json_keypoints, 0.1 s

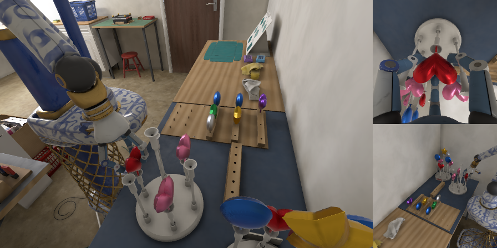R 347 -256 205, 29 -8 -95, 48 87 7, 54, tips 0 -35 146, 31 18 146, -30 17 147. Base. Camera 601 -533 600, -23 73 -64, 97 24 -7
{"arm": {"points": [312.3, -246.6, 319.6, 329.1, -288.7, 202.4, 364.9, -224.0, 207.8], "thumb": [0.0, -35.1, 146.3], "index": [30.9, 18.1, 146.3], "middle": [-29.6, 17.4, 146.8]}, "base": [0.0, 0.0, 0.000]}

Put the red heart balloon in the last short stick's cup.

{"arm": {"points": [312.4, -246.4, 319.3, 331.2, -285.1, 202.5, 363.1, -227.7, 207.2], "thumb": [0.0, -31.1, 146.3], "index": [26.9, 16.1, 146.3], "middle": [-24.6, 14.4, 146.8]}, "base": [0.1, 0.1, 0.000]}
